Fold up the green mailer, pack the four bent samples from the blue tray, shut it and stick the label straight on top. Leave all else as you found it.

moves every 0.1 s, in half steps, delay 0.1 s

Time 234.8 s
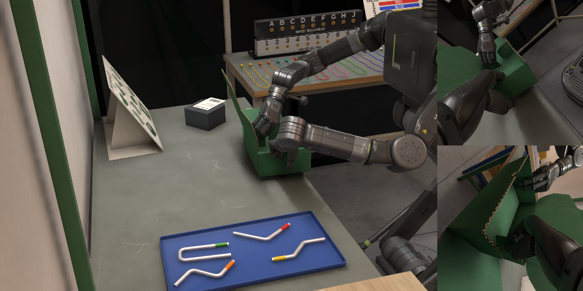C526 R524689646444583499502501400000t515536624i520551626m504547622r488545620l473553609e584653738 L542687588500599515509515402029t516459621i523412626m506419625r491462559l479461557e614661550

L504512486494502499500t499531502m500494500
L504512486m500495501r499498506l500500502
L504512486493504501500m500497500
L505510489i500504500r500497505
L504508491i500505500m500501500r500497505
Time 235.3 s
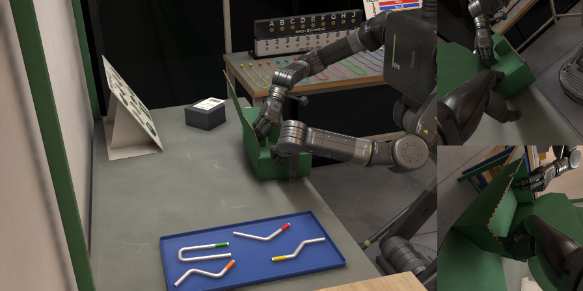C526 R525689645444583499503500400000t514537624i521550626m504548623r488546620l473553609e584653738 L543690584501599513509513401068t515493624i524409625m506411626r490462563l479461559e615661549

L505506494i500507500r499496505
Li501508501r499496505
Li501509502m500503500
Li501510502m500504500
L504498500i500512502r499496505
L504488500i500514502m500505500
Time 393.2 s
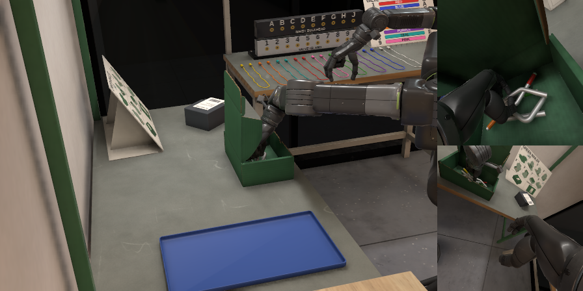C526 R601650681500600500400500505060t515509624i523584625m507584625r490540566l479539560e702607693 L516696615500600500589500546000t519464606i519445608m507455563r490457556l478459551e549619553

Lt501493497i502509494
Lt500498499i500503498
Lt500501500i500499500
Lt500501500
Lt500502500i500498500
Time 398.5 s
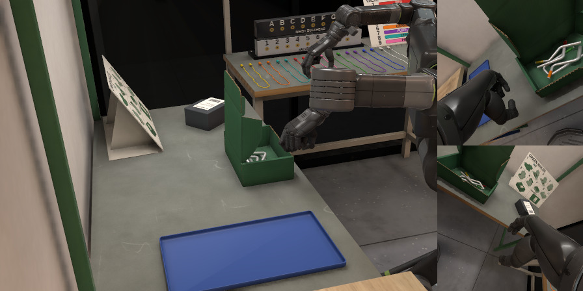C526 R580650695500600500401500484060t515509624i523584625m507584625r490540566l479539560e679608724 L548670578500600500597500525011t518471606i517435608m506456574r490460566l478461559e556597509

B521440572
B521440572
B521442569
B519447564
B517452558
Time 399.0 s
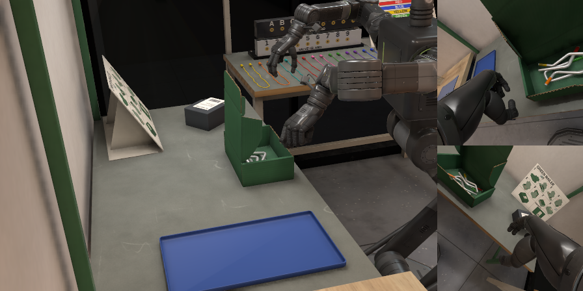C526 R549650706500600500409500460060t515509624i523584625m507584625r490540566l479539560e637608759 L548670585500600500587500549011t518471606i517435608m506456574r490460566l478461559e574597521

L499500493 B514459549
B511467539
B507476528
B504486517
hold
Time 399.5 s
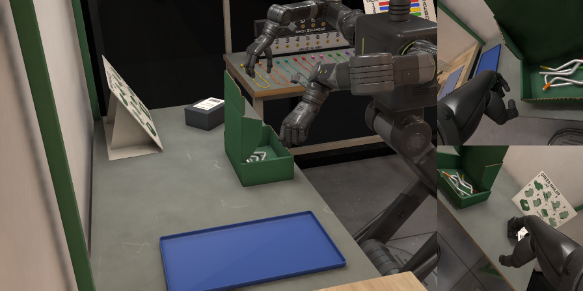C526 R529650709500600500416500446060t515509624i523584625m507584625r490540566l479539560e606608776 L547670589500600500579500561011t518471606i517435608m506456574r490460566l478461559e584598529

hold
hold
hold
hold
hold
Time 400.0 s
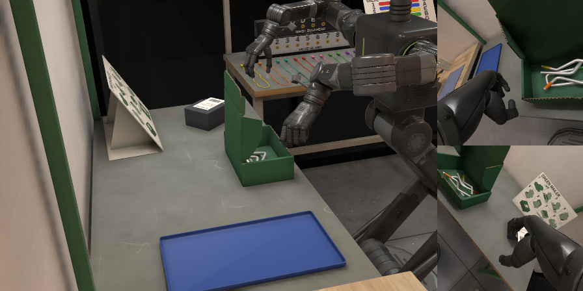C526 R529650708500600500416500446060t515509624i523584625m507584625r490540566l479539560e604608777 L547670588500600501579500561011t518471606i517435608m506456574r490460566l478461559e584597530

hold
hold
hold
Lt504509509i502506502m500503502r500502503l501501503
Lt505504509m500499506r499499507l501499506
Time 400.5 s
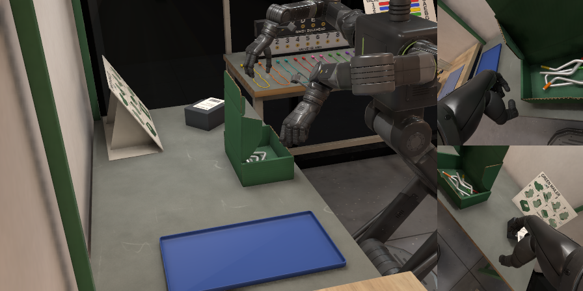C526 R529650708500600500416500446060t515509624i523584625m507584625r490540566l479539560e604608777 L547670588500600500579500561011t518472607i517435608m506457574r490460566l478461560e584597531

Lt504510508i502498503m499498508r498499507l499499506
Lt503516506i502492504m499497508r498498507l498499506
Lt503518505i502489504m499496508r499498507l499498506
R501498498 Lt503517504i502489504m500496508r500497507l499498506
Lt503516502i502488503m500495508r500497507l499497506
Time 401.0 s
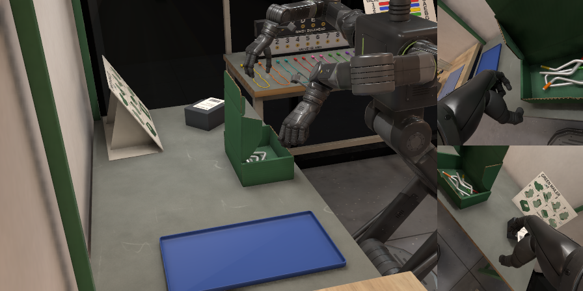C526 R529650708500600500416500446060t515509624i523584625m507584625r490540566l479539560e604608777 L547670588500600500579500561037t524493620i521430614m505454586r488458577l477459570e584597531

Lt503516500i501488502m500495507r500496507l499497506
Lt503516499i501488501m500494507r500496507l500496506
Lt502516497i500488500m500493507r500495507l500496506
Lt502515496i500488500m500493507r500494507l500495506
Lt503513495i501488499m500492506r500494507l500495505
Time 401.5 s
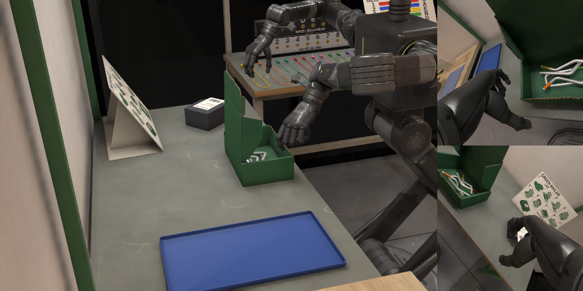C526 R529650709500600500416500446060t515509624i523584625m507584625r490540566l479539560e604608777 L547670588500600500579500561077t529519619i523410617m505444599r488452589l476454580e584597531

Lt505510495i501488498m500492506r500493506l500494505
Lt509507495i501488498m500491506r500493506l500494505
Lt512504495i501488497m500491505r500492506l499494505
L499500497t514503495i501488496m500490505r500492505l499493504
Lt513502495i501488495m500490504r499491505l499493504
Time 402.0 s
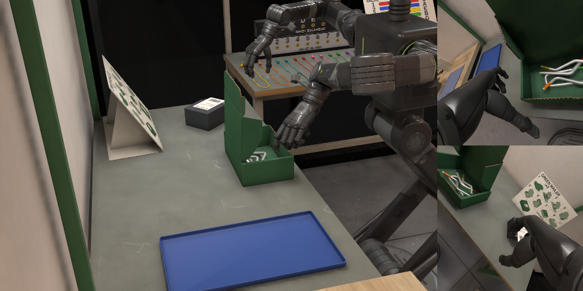C526 R529650709500600500416500446060t515509624i523584625m507584625r490540566l479539560e604608777 L547670588500600500579500561096t541531612i524390614m505431608r488440600l476444588e584597531

Lt511501496i500491497m500490504r499491505l499492504
Lt512501494i500494498m500489503r499491504l499492503
Lt513500494i500496499m500489503r500490504l499492503
Lt511500494i500496499m500488502r500490503l499491502
Ri500501500 Lt509499495i500496499m500488501r500489502l499491502
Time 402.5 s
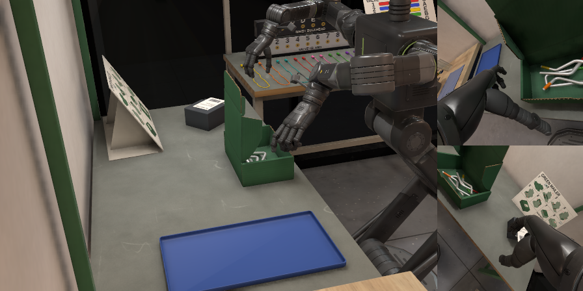C526 R529650709500600500416500446060t515509624i523584625m507584625r490540566l479539560e604608777 L547670588500600500579500561096t562531605i525378610m505413614r487425607l474432594e584598531

Rt500495501i500506501m500504501r500499505l500499501 Lt509499495i500496499m500488500r499489502l499491501
Rt500488500i499510501m499511501r499501524l501497513 Li501496499m500488500r499489501l498491501
Rt500482499i498517499m498517500r496527550l499509537 Lt505499498i501496499m499488499r499489500l498491500
Rt500484498i498515498m498517499r497558549l493542546 Lt507499496i501496498m499488499r499488500l498491500
Rr499558528l491562528 Lt509498495i500496498m500491499r499490500l499493500
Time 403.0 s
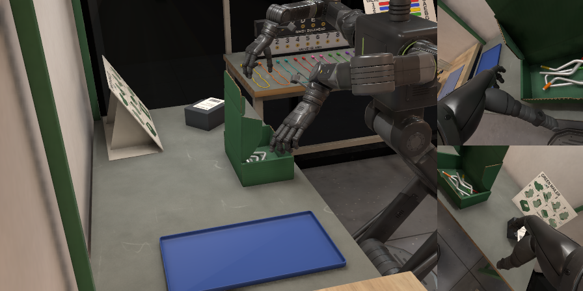C526 R529650709500600500416500446091t515494624i522600626m505598626r488552608l479540589e604608777 L547670588500600500579500561096t574529599i525370608m505394615r486407609l472417596e584598531

Rm499505500r501540504l495550505 Lt511498492i500496498m500493500r500492500l499495501
Rr500518498l499524494 Lt512499489i500496498m500495500r500494500l500496501
Rr500508498l500510495 Lt511499488i500496498m500495501r500495501l500496501
R502506477499492502500t500505501i500495501m500494500r500495499l500493503 L507482499499508502500t511498489i500496497m500496501r500496501l500496501
R505518441497478503500t500511502i500489502m500488500r500489500l500495503 L516450499498522504500t508497491i500495496m500496500r500496501l499496500
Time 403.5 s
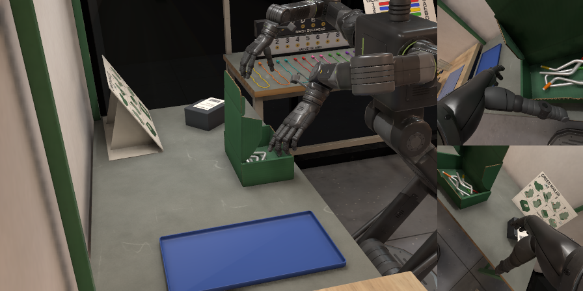C526 R529650708500600500416500446096t515488623i521606624m504606626r488606622l472602604e604608777 L547670588500600500579500561096t592524586i526363604m504382615r486395610l471408597e584597531

R509528409496466505500t500515501i500488501m500489500r500488500l501495503 L523422497498534505500t506499493m500495500r500496501l499496500
R509530399495460506500t500513500i500489500m500488500r500488500l501494502 L526412496498538505500t505500491m500495500r499496501l499496500
R510530397493460506500t500510500i500490500m500488500r500488500l501489502 L523412502498538505500t505499493i500499499m500496500r499496500e562452471
R507532398493460506500t500511500i500490500m500488500r500488500 L518412508498538505500t506498492m500496500r500495500l499497500
R507532402493460506500t500506500i500491500m500495500r500495500l500494500 L508412521496538509500t504498494i500499498m500496500r500496500l499497500
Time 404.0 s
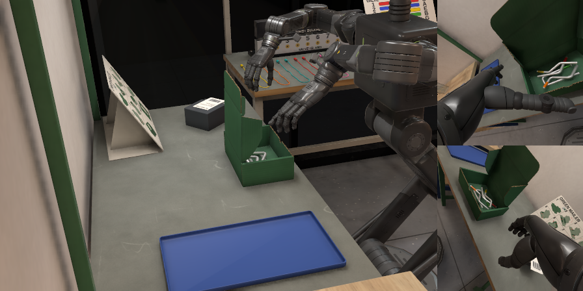C526 R531657687497600495435494424065t515507625i521587626m504586626r488586622l473586609e591615774 L552652589495600499593505537096t603519574i526359600m504375615r485388611l469402597e595589524

R506530410493460506500i500497500m500495500r500496500l499497500 L494414532497536512500t506497490m500496499r500496500l499497500
R501526426491462505500t500498500m500499500 L476424544497530512500t506497489m500495499r500496500l500497500
R496522447492462503500t500506500i500497500m500497500l500499500 L458436553498522510500i501496496r500496500l500497500
R492520465490462502500t500501500i500498500 L444450565498512508500t505496491m500496499r500496500l500497500e455462550
R491518472490460502500t500504500m500498500 L431460569500504509500t505495490m500496499r499496499l499496499
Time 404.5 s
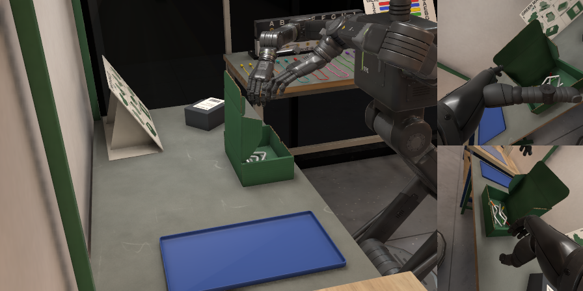C526 R531664668496599488465487407052t515514625i521580626m504580626r488580622l472582609e576626766 L547633599486599498598514512096t612514561i526359600m504368614r485381611l468397597e599581525

R494518471490460502500t499500500m500500499 L425466573500500509500t505495489i500499498m500496499r499495499l499496499
R494518471490460502500 L423470572500498509500t504495488m500496499r499496499l499496499
R494518469490460502500e469524471 L419480557t504495489m500496499r500496499l499497499
R493518468490462502500m500500501 L412498530500500504500t503495490i500497497m500496498r500496499l499496498
R495528473493468501500 L405518501500500504500t502496491m500496498r500496499l498496498e469520523
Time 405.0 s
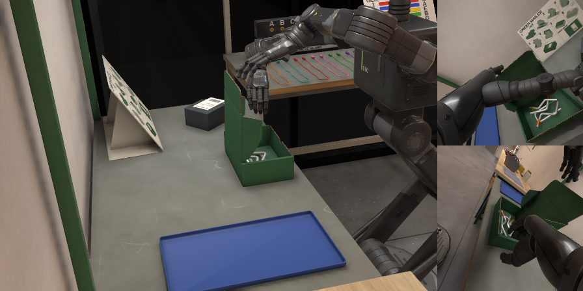C526 R529669661500598478498478402050t515514625i521580626m504579625r488580622l473582609e569633760 L527626615481598497597519512096t620504543i526360601m504361612r484374609l467390595e585575542

R498546481497480501500 L399530480t502497490m500496498r500496498l499496498
R500552491499492502500 L420528479i500499499m500496498r500496498l499497498
R501544498499498502500 L458516485m500496498r500496498l499497498
R504526502 Lm500496497r500497498l499497498
R505514502 Lt499504497m500496497r500497498
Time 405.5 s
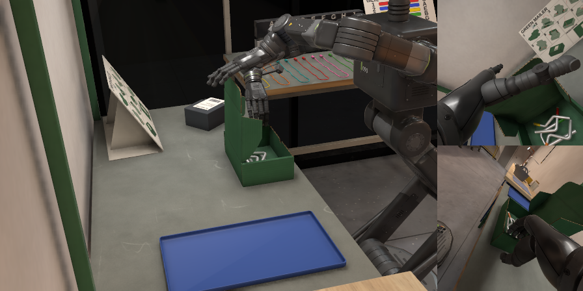C526 R528678658502597475510475404050t515514625i521580626m504580625r488580622l473582609e566639755 L509632613480598497597521511096t623495534i526357598m504354608r484367606l465384592e578581546

Lm500496497r500497498l499498498
Lm500497497l499498498
Lm500498498r499498499l499498499
Lr499498499
Ri500499499m500498501 Lm500499499r500498499l500499499
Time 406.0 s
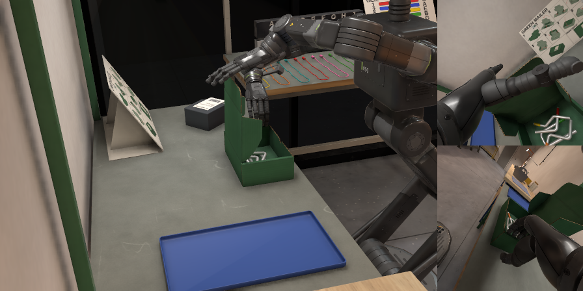C526 R528679658502597474510474404051t515514625i521580626m504581625r488580622l473582609e567639755 L509632613479598497597521511096t622499532i526357598m504349604r483363604l464380589e578581546

L498502499r500497498l500499499
Rm501497501 L485524495r500497498
L477546494501500498500
L491552496r500499499
L513542501e495516498
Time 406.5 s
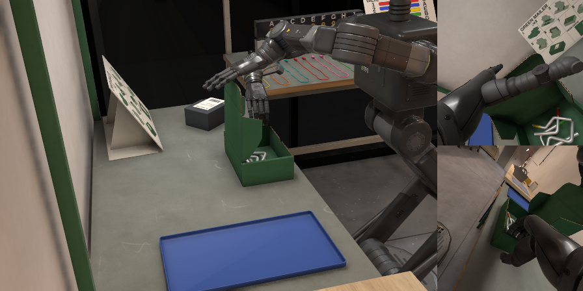C526 R528679658501597474510474404050t515514625i521579625m504581625r488580622l473582609e567639755 L506637612480598497597520512096t622499532i526357598m504348603r483359601l464379588e577584546

L537526506501500503500e502502496
Rm500497502 L549516507500500504500e504498495
L551524508499500511500i501498498l498501501e502502495
Rm500496502 L545532507498500514500i501497495l496501501
L527526504499500511500i501496495l494501500
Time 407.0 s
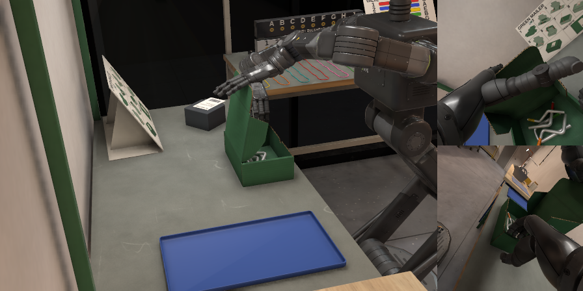C526 R528679658501596474510474404050t515514625i521579625m504580626r488580622l473582609e567639755 L515643614474597497596526511096t622499532i526357597m504348603r483358601l462380589e577585545

Rm501496501 Li501496495l494499498
Li501496495l497497497
Ll502496496
Rm501496500 L499510497i499501502l506496495
Li498506507l509495495
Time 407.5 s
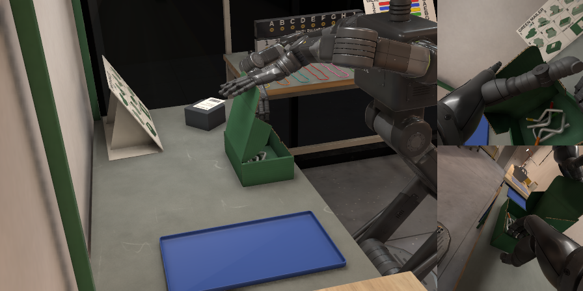C526 R528678658501596474510474404050t515514625i521579625m504580626r488580622l473582609e567639755 L517645615470595496595530511096t622499532i528352591m504348603r483358601l458378586e576586545

L497514497501500503500i497509511l509496494
Rm501497500 L497522497499500513500
L496526498499500517500
L498524499499500511500
hold
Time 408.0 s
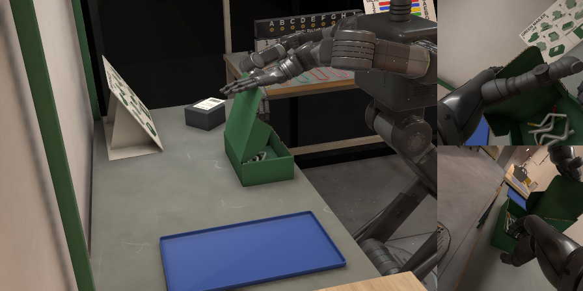C526 R528679658501597474510474404050t515514625i521579625m504580625r488580622l473582609e567639755 L517645615461592495591539511096t622499532i524362604m504348603r483358601l468375583e575587546

Li502496496l500500499
L495518496i504496496
Li504496496
Li503496495
L495514498502500495500i501496495
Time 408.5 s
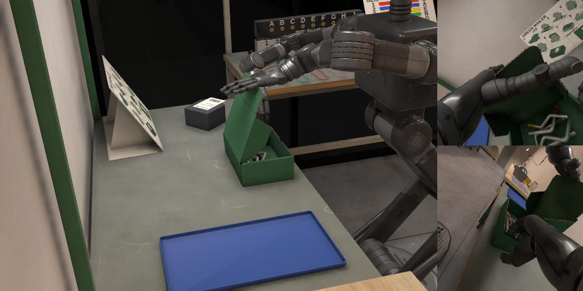C526 R528679658501597474510474404050t515514625i521579625m504580625r488580622l473582609e567639755 L517646615460591495591541511096t622499532i528359600m504348603r483358601l468377586e575588546

Rm502497501 L496508498503500493500i498496495
L493504497
L487502494502500495500
L485502495501500494500i499499499l500500499
L483502494i499498497
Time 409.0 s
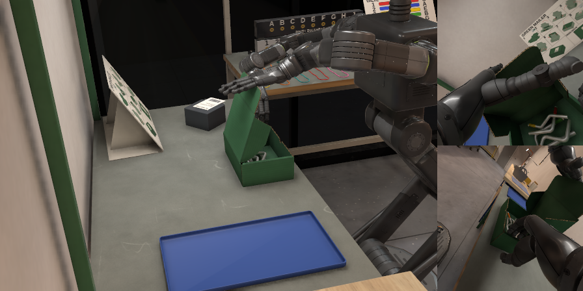C526 R528679658501597474510474404050t515514625i521579625m505580625r488580622l473582609e567639755 L516645615462592495592538511096t622499532i526356597m504348603r483358601l468377586e575588546

L486504496502500495500i499497495
L493506497i500496495l500498498
Li501496495
Rm500497501 Li503496495
hold
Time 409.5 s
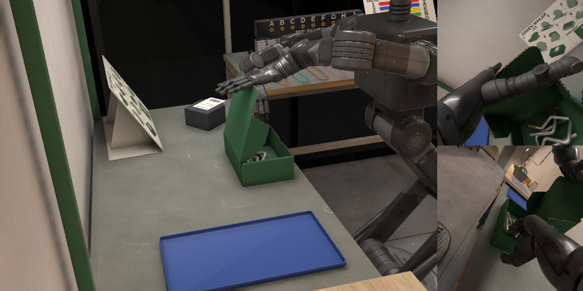C526 R528679658501597474510474404050t515514625i521579625m505579625r488580622l473582609e567639755 L514644614464593496593536511096t622499532i526353592m504348603r483358601l468377586e576587545

Lt497505516i500507508
Lt496500524i498509511
Lt496490527i497508509
Lt494491524i498499499
Lt492494521i499496495
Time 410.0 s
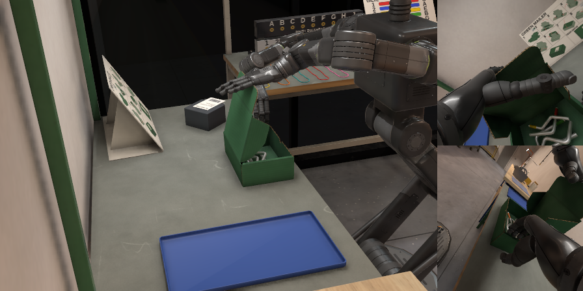C526 R528679658501597474510474404050t515514625i521579625m504579625r488580622l473582609e567639755 L514644614464593496593536511096t618496558i525364605m504348603r483358601l468377585e576587545

Lt492498516i500496495
Lt492501514i502496495
Lt492503512i503496495
Lt492504511i504496496
Lt492504509i503496495
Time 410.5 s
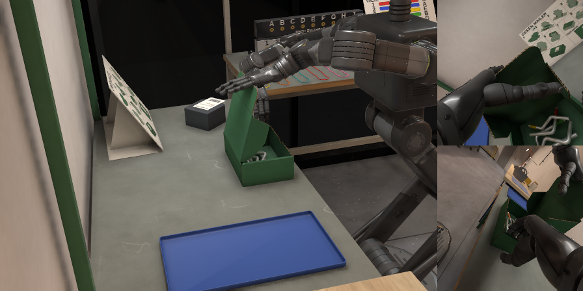C526 R528679658501597474510474404050t515514625i521579625m504579625r488580622l473582609e567639755 L514644614464593496593536511096t605495584i527360601m504348603r483358601l468377585e576587545

Lt492503508i501496495
Lt492503508i499496495
Li496499498
Lt495502505i495501501
L497508497
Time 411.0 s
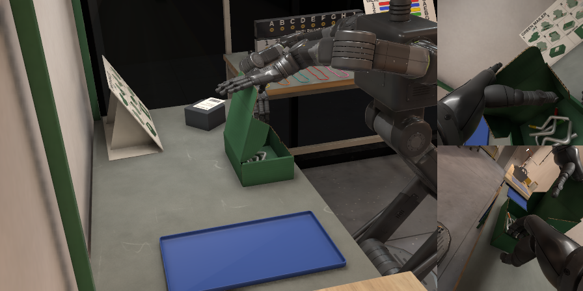C526 R528679658501597474510474404050t515514625i521579625m504579625r488580622l473582609e567639755 L514644614464593496593536511096t593500596i526355595m504348603r483358601l468377585e576587545

L493508497
L489506495
L488506497
L489506495502500496500e500500500
L489508495e499500502
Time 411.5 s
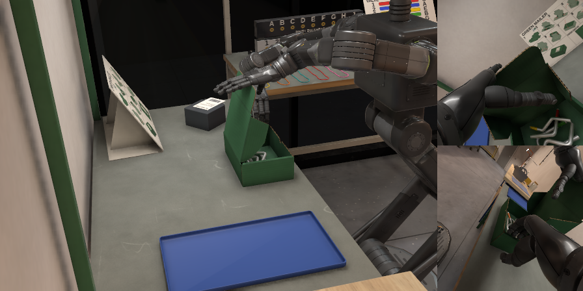C526 R528679658501597474510474404050t515514625i521579625m504579625r488580622l473582609e567639755 L513644614464593496593536511096t591501599i523356597m504348603r483358601l468377585e576588545

L489508495e499500502
L490508498
L491508496502500496500
L489508495
L491508496
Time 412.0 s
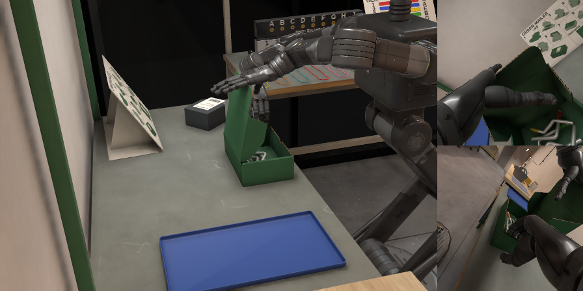C526 R528679658501597474510474404050t515514625i521579625m504579625r488580622l473582609e567639755 L511643614465594496593535511096t591501599i523356597m504348603r483358601l468377585e576587546

hold
Rm501498500
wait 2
Lt485501510i504505506
Lt486497511i507508509
Lt482485514i508510509
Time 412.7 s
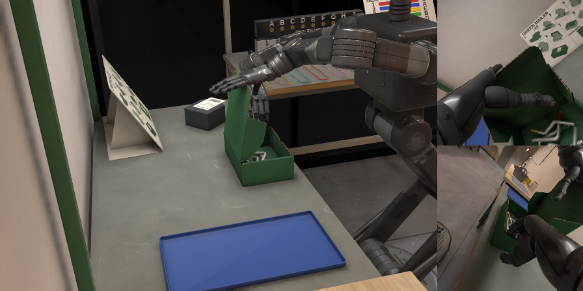C526 R528679658501597474510474404050t515514625i521579625m504580625r488580622l473582609e567639755 L510643613465594496593535511096t583502605i526359600m504348603r483358601l468377585e576587546

Rm501497501 Lt478490514i505505504
Lt477493512i500497496
Lt477498509i494493493
Lt478498506i491491491
Lt478498504i491491490
